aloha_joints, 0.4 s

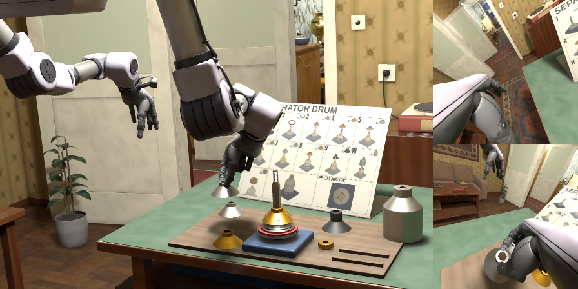R joints -5 14 95 46 -63 -20, 413 -245 137, -16 33 -93, 94 35 -3, 9, tips 14 28 124, 22 62 126, 5 43 67, -11 40 59, -27 38 54. L joints 29 -14 63 164 56 -172, 635 25 223, 0 0 -100, -100 0 0, 96, tips 15 12 123, 26 -105 124, 5 -106 125, -16 -106 122, -40 -102 103. Torso joints 672. Base. Camera -1055 -567 575, 95 22 -22, 21 -98 -6
[0.510, -0.238, 1.100, 2.855, 0.981, -3.010, 1.00, 0.015, 0.012, 0.123, 0.026, -0.105, 0.124, 0.005, -0.106, 0.125, -0.016, -0.106, 0.122, -0.040, -0.102, 0.103, -0.088, 0.245, 1.659, 0.796, -1.103, -0.340, 0.10, 0.014, 0.028, 0.124, 0.022, 0.062, 0.126, 0.005, 0.043, 0.067, -0.011, 0.040, 0.059, -0.027, 0.038, 0.054, 0.672, 0.000, 0.000, 0.000]

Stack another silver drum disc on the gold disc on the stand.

[0.510, -0.239, 1.100, 2.853, 0.980, -3.009, 1.00, 0.015, 0.012, 0.123, 0.026, -0.105, 0.124, 0.005, -0.106, 0.125, -0.016, -0.106, 0.122, -0.040, -0.102, 0.103, -0.324, 0.547, 1.976, 0.884, -0.978, 0.022, 0.00, 0.017, 0.046, 0.118, 0.021, 0.043, 0.119, 0.005, 0.044, 0.063, -0.011, 0.041, 0.057, -0.027, 0.040, 0.051, 0.672, 0.000, 0.000, 0.000]
